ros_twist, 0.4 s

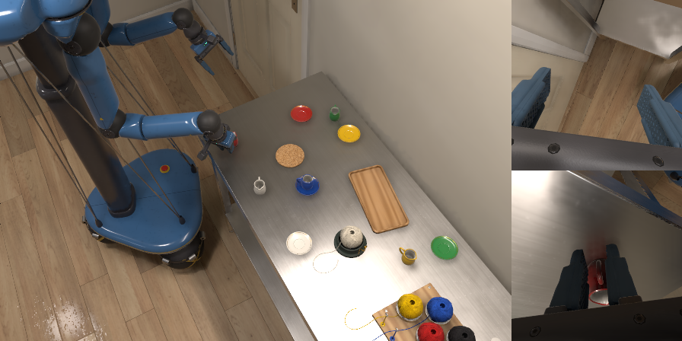R 409 -234 30, 17 27 -95, -83 55 0, 22. L 431 129 91, 48 -16 -87, -80 -49 -35, 94. Base. Camera 443 -1333 1441, 3 57 -82, 99 -14 -6

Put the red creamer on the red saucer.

right_twist: {linear: {x: 0.001, y: 0.002, z: -0.009}, angular: {x: 0.00, y: 0.00, z: 0.00}}
right_gripper: {position: 0.000}
left_twist: {linear: {x: 0.000, y: 0.000, z: 0.000}, angular: {x: 0.00, y: 0.00, z: 0.00}}
left_gripper: {position: 0.094}
cmd_vel: {linear: {x: 0.000, y: 0.000}, angular: {z: 0.000}}
